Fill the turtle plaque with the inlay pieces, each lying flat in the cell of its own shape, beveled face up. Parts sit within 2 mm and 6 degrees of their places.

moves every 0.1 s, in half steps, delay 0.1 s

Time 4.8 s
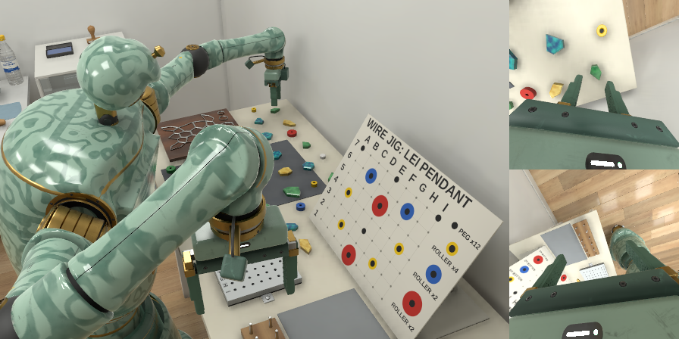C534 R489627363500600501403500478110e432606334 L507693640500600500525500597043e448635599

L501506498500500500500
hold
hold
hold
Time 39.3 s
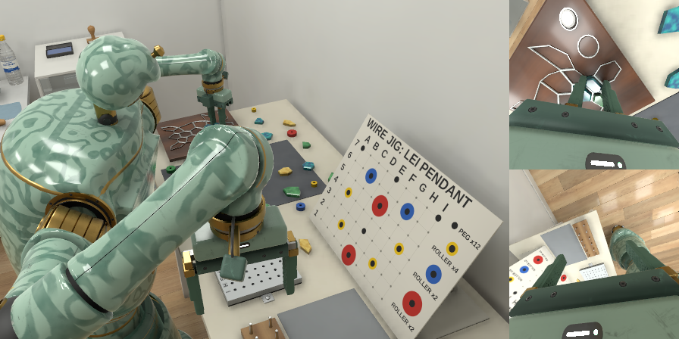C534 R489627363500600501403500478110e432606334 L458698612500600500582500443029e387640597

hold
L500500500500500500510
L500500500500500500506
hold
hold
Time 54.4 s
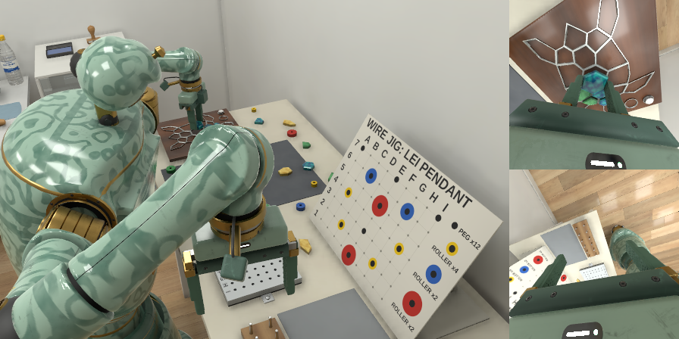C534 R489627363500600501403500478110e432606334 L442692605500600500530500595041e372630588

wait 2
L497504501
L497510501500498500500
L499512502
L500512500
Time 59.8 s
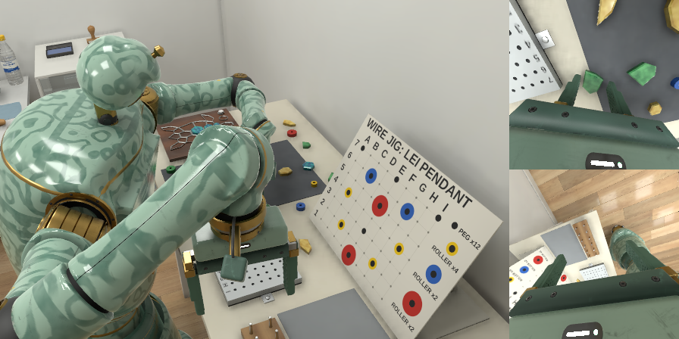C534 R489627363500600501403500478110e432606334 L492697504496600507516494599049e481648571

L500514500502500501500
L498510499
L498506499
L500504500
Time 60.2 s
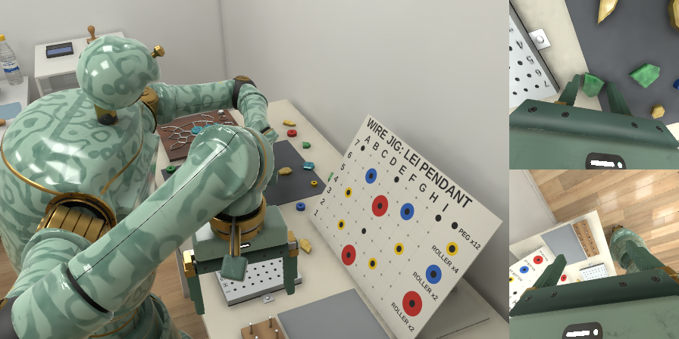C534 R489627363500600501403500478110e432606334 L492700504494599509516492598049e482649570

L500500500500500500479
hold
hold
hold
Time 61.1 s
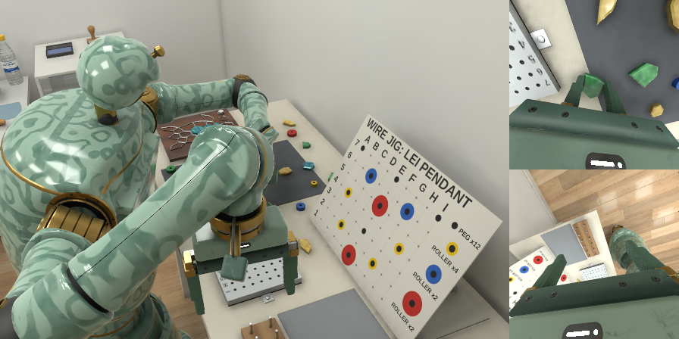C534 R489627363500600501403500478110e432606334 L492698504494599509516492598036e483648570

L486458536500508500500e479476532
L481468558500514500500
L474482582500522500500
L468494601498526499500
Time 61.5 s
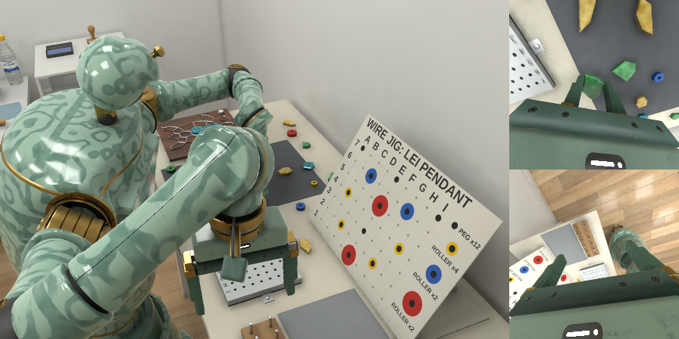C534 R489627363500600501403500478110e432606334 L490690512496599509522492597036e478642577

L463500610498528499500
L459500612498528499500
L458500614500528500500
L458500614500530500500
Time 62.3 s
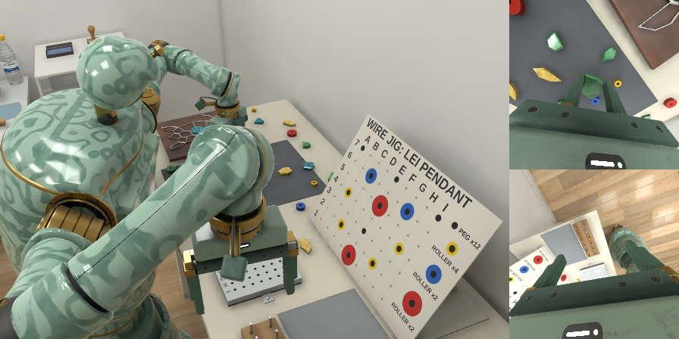C534 R489627363500600501403500478110e432606334 L472689559500600506561496579036e418630604

L451498610500530500500e379484470
L450500608500530500500e399498468
L449500607499530502500e415508468
L448500608499528502500e432514470
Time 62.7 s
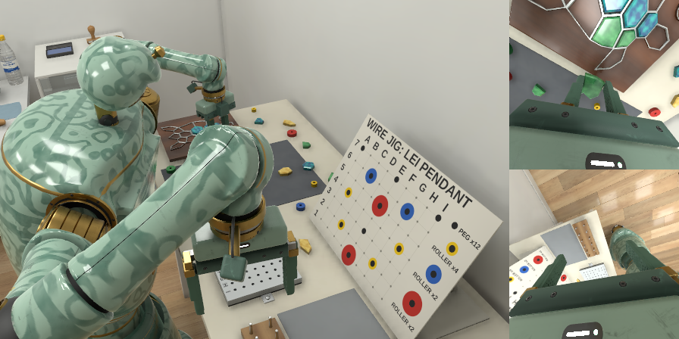C534 R489627363500600501403500478110e432606334 L463689581501600504575497566036e391625598

L446500607499528502500e446520474
L447502606499530502500e459522479
L452506592502526501500e474522485
L461508577502520501500e486520492
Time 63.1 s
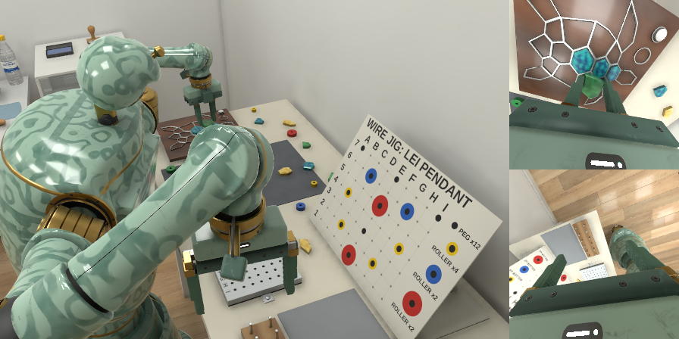C534 R489627363500600501403500478110e432606334 L451689604501600500587499549036e378630592

L472508553501514503500e497516498
L485510531501510503500
L497506514
L500504504
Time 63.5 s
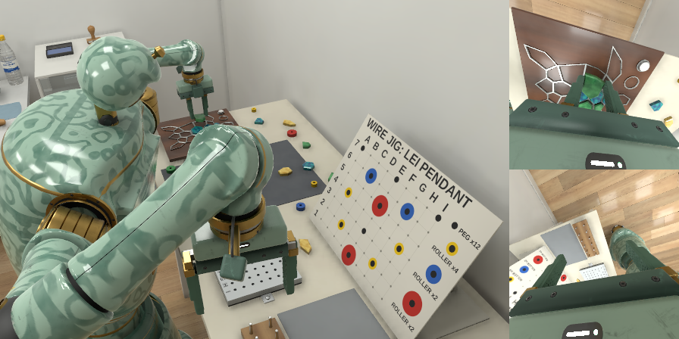C534 R489627363500600501403500478110e432606334 L442692619500600500593500536036e376633591

hold
hold
hold
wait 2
L500504500
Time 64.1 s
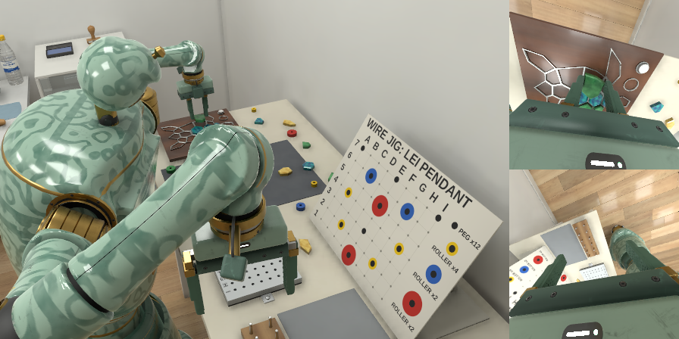C534 R489627363500600501403500478110e432606334 L442692619500600500594500535036e376634591

L500508500
L500512500
L498514499501502498500
L498514499
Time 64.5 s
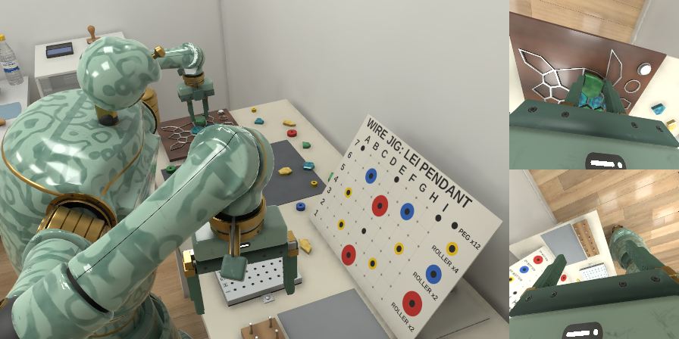C534 R489627363500600501403500478110e432606334 L442695619500600500594500535036e376634591

L500512500
L500508500
L499506502
hold
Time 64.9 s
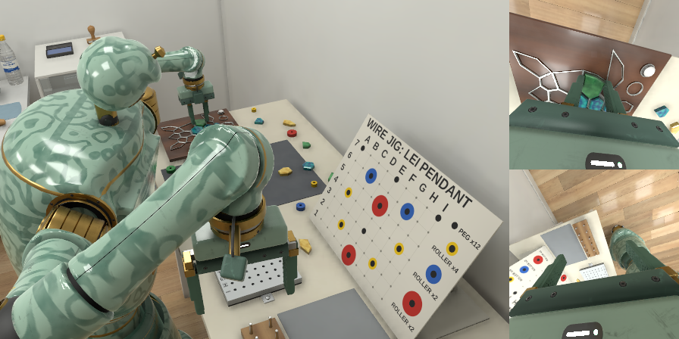C534 R489627363500600501403500478110e432606334 L442697619500600500594500534036e376636591

hold
hold
L500500500500500500510
L500500500500500500506
hold
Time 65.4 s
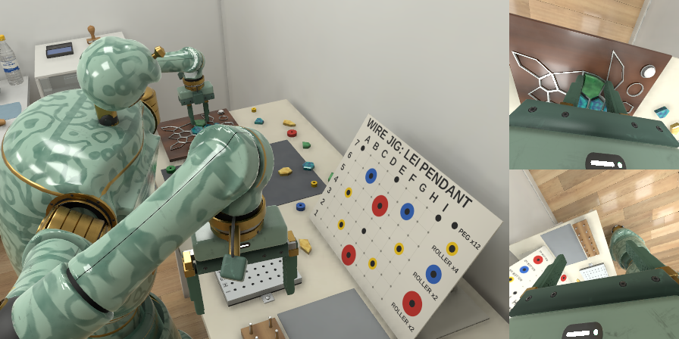C534 R489627363500600501403500478110e432606334 L442697619500600501594500534039e376636591

hold
L498494499
L498486499
L502478497
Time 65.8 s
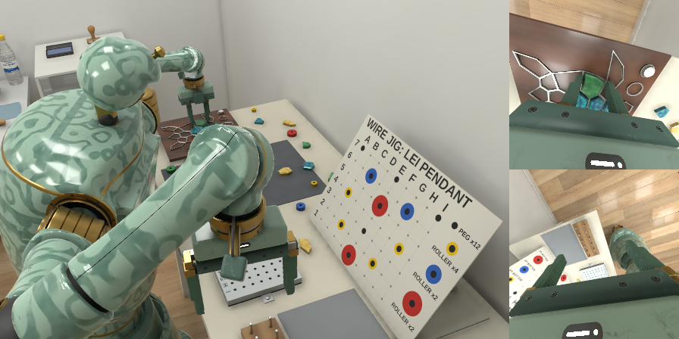C534 R489627363500600501403500478110e432606334 L442697619500600500594500534042e376635591

L507470492e505490503
L522468482498502499510e509490508
L539474467497504501500e525486517
L562482448499506502500e543484525
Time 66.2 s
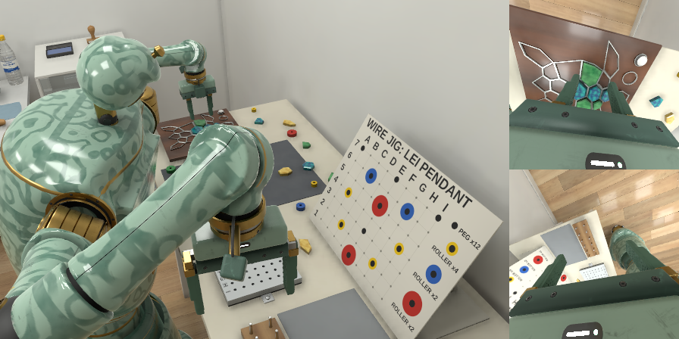C534 R488627363500600501403500478110e432606334 L446690617501600500594499534052e377633591

L582492432500506500500e563488531
L596498421500508500500e576496536
L598498417500508500500
L600498417498508499500
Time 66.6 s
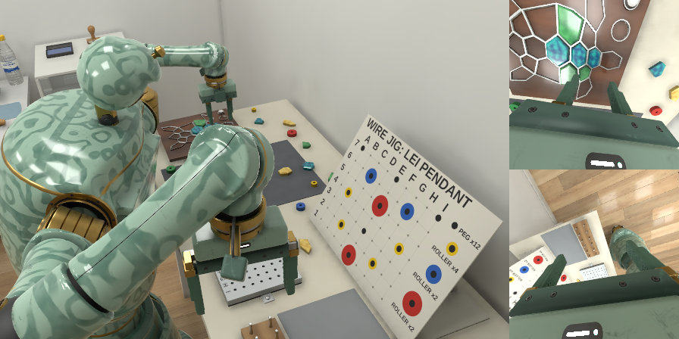C534 R489627363500600501403500478110e432606334 L462689604500600500596500529052e390631598

L601500415498510499500
L601498415498510499500
L600498417499508497500
L603498416499508497500
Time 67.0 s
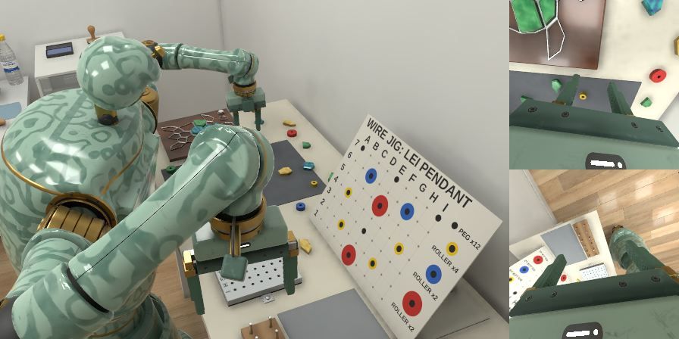C534 R489627363500600501403500478110e432606334 L484689585499600500597501523052e415632604

L603498416500510500500
L603498416500510500500e627520471
L602502418499508497500
L595506425499508497500
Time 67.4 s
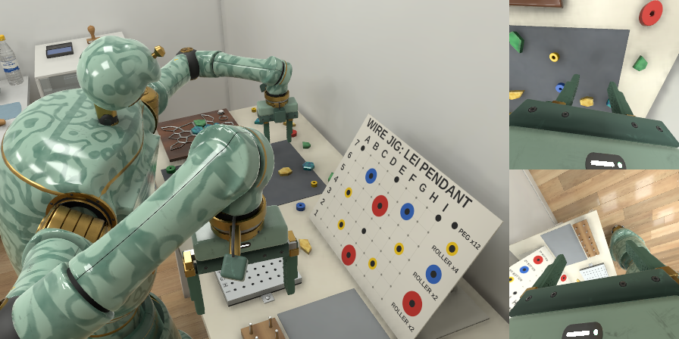C534 R489627363500600501403500478110e432606334 L507689567499600500599501516052e444638600

L580512435501508498500
L560514451
L540514470499502497500
L521512487499502497500
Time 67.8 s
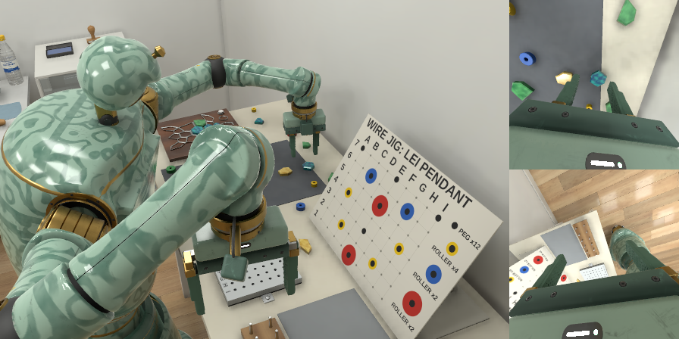C534 R489627363500600501403500478110e432606334 L526692551499600500599501511052e464640590

L508510498
L501506503
L499502502
hold
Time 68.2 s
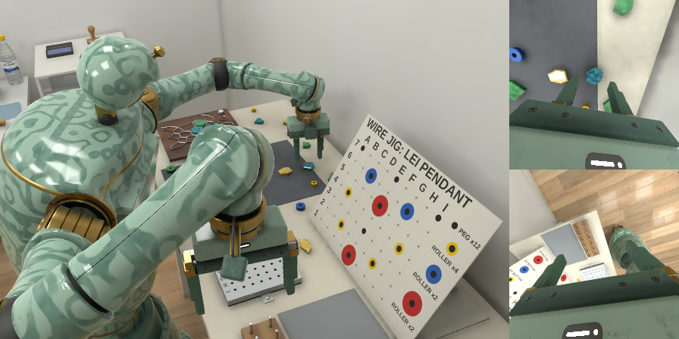C534 R489627363500600501403500478110e432606334 L528694550500600500599500510052e466642588

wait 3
L499504502500500500491
L500512500500502500500
L500516500
L498518499
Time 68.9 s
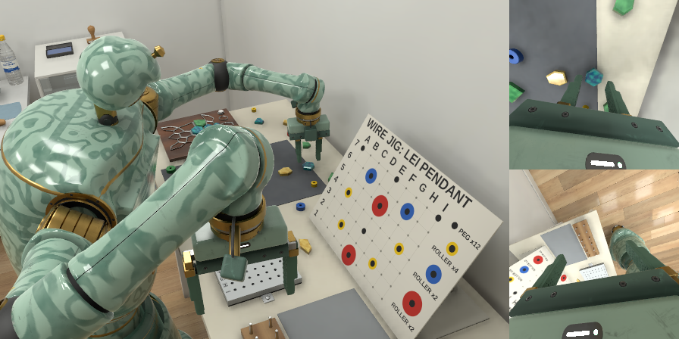C534 R489627363500600501403500478110e432606334 L528696551500600500600500509043e466642588

L498518499
L500516500
L500510500
L498506499
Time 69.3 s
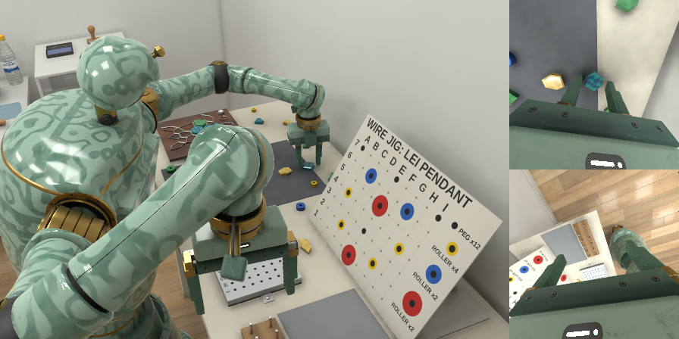C534 R489627363500600501403500478110e432606334 L528700551500600500600500509043e466644588

hold
L500500500500500500479
hold
hold
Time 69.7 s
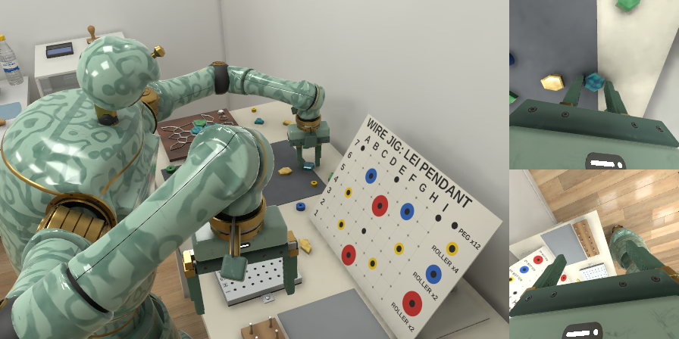C534 R489627363500600501403500478110e432606334 L528701550500600500600500509039e466645588

hold
L497498501
L497488501
L497474501
L494462503500502500500
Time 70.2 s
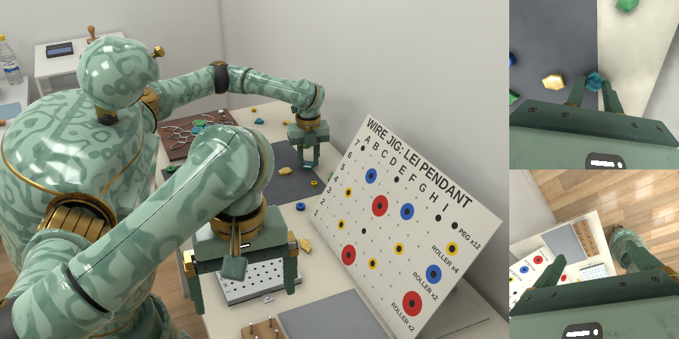C534 R489627363500600501403500478110e432606334 L528699551500600500600500509032e466644588

L483454509500504500500
L463458520500510500500
L440466533500516500500
L414482546502522501500
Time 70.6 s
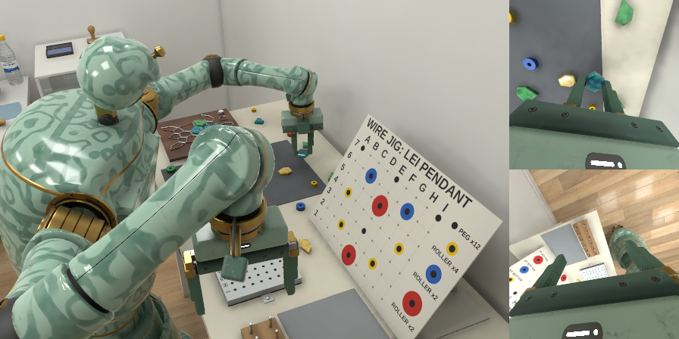C534 R489627363500600501403500478110e432606334 L524691553501600500600499505032e462640591

L396494554501528503500
L388500560499530502500
L384502563499532502500
L381502564501532503500
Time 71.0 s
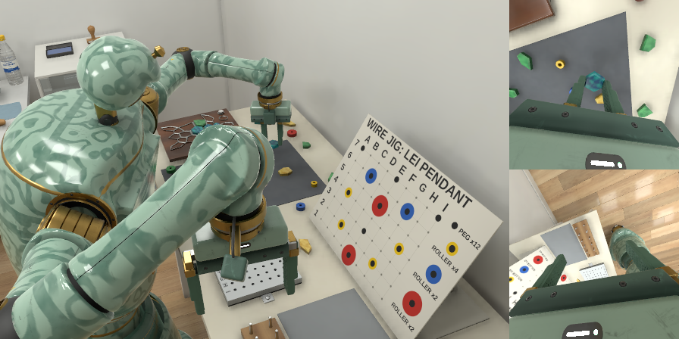C534 R489627363500600501403500478110e432606334 L500689566501600500599499483032e441637601

L379502563501532503500
L382500562502532501500e356474494
L384500563502532501500e355484480
L384500563501532503500e356492466
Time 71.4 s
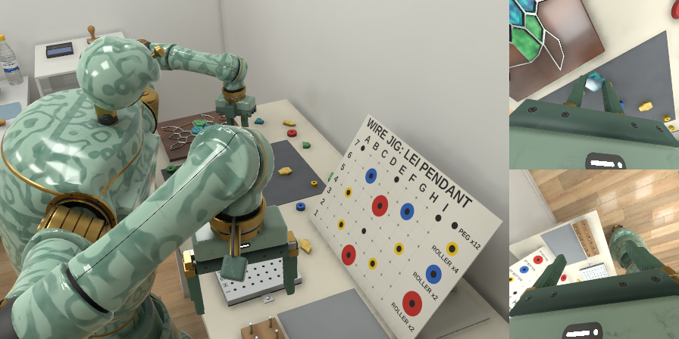C534 R489627363500600501403500478110e432606334 L475689579501600500591499460032e410631603

L381502564501532503500e362500451
L383502565502532501500e373512440
L387504562502532501500e384522432
L400508554502528501500e410526435
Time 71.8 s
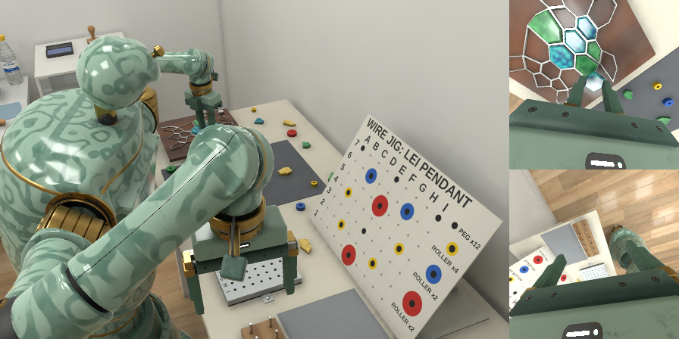C534 R489627363500600501403500478110e432606334 L449689593501600500579499439032e379631593

L419510546501522503500e436526447
L442510534501516503500
L466510520500508500500
L483508509500504500500
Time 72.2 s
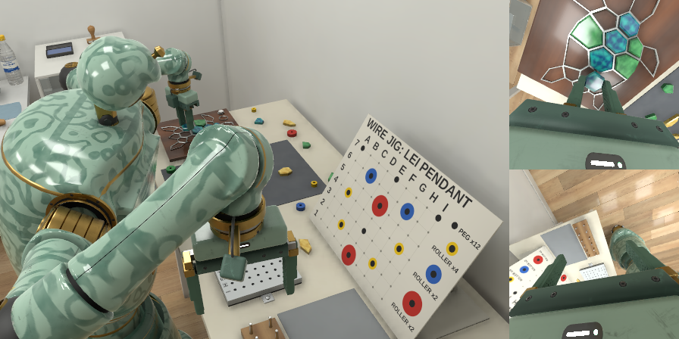C534 R489627363500600501403500478110e432606334 L433691601500600500569500428032e364637581

L495504504
L499502502
hold
hold
hold
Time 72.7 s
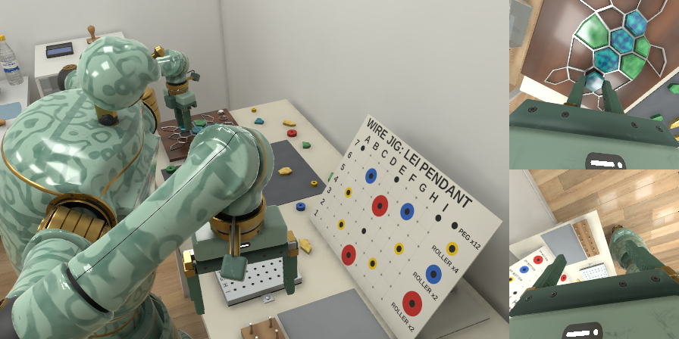C534 R489627363500600501403500478110e432606334 L432692602500600500568500427032e363638580

hold
L498504499
L498510499
L497512501
L497514501500498500500
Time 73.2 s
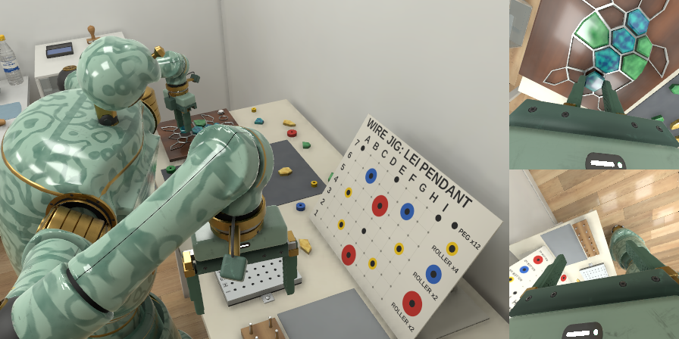C534 R489627363500600501403500478110e432606334 L432693601500600500568500427032e363639580

L498514499
L500512500
L500508500
L500506500
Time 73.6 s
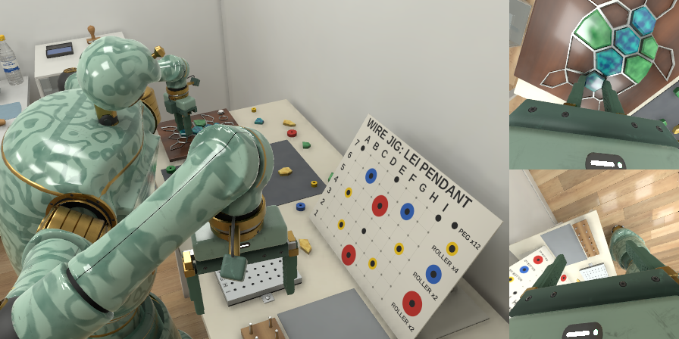C534 R489627363500600501403500478110e432606334 L432697602500600500569500428032e363640579

hold
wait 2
L500500500500500500510
L500500500500500500506
hold
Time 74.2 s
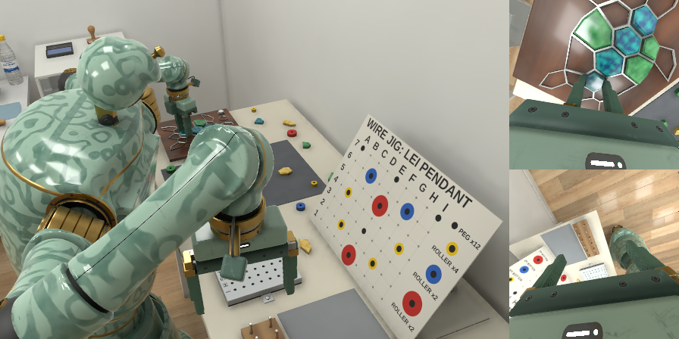C534 R489627363500600501403500478110e432606334 L432697602500600500569500428032e363641580

hold
L500496500
L498488499
L501478498e499490502
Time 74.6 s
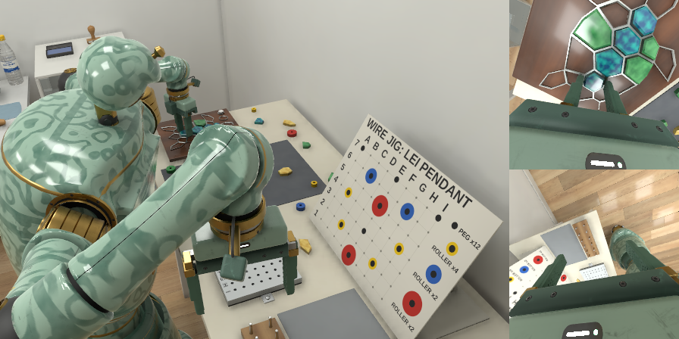C534 R489627363500600501403500478110e432606334 L432697602500600500569500428038e363641580

L508470498500498500500e505486507
L524470495500494500507
L545474489500488500500
L572482483500484500500
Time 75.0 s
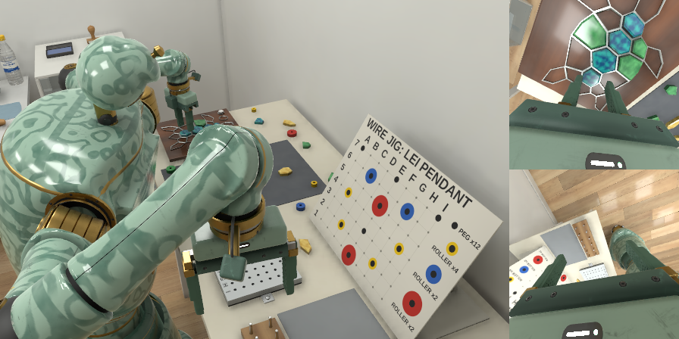C534 R488627363500600501403500478110e432606334 L434691601500600500571500429045e364637582

L592492479500478500500e584478562
L608498476500474500500e601486565
L613498475498474499500e610490558
L616498474498472499500e619494549
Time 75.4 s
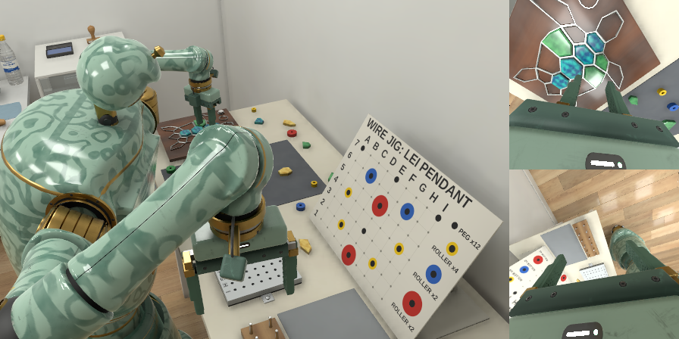C534 R489627363500600501403500478110e432606334 L454689597500600500581501441045e382631594

L616498474501472498500e621504539
L616498474501472498500
L618498475499472497500
L618498475499472497500
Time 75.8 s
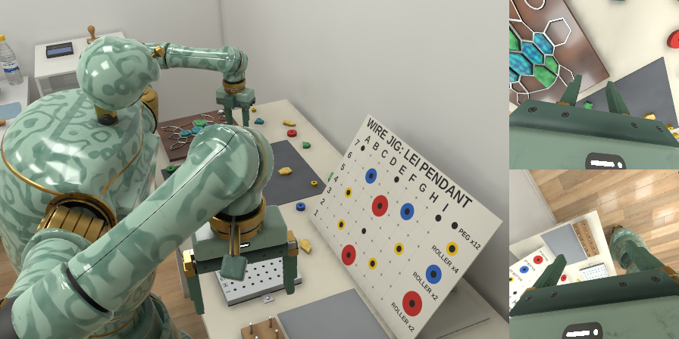C534 R489627363500600501403500478110e432606334 L476689592499600500590501457045e409631603

L618498475501472498500
L618500475501472498500
L617502477501474498500
L607506478501476498500e604516467
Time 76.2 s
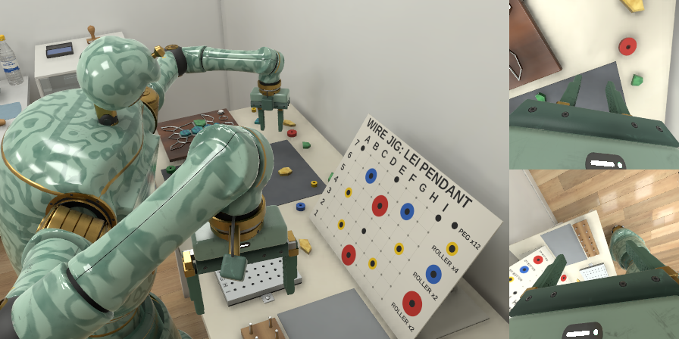C534 R489627363500600501403500478110e432606334 L506689585499600500598501480045e436637602

L591512481501478498500e586508466
L570514487501482498500
L545516493501490498500
L523514499502496497500
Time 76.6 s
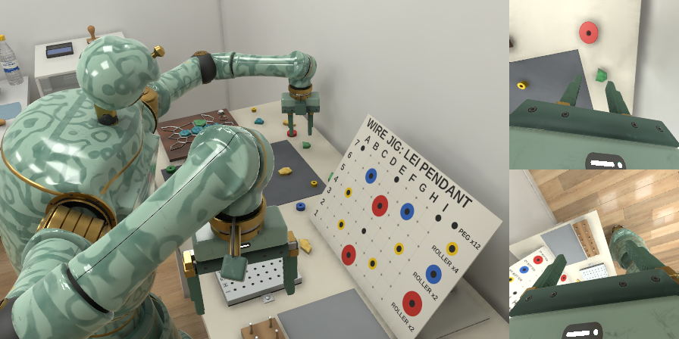C534 R489627363500600501403500478110e432606334 L526692581499600500600501497045e456639595

L508510502502498497500
L501506503
L499502502
hold
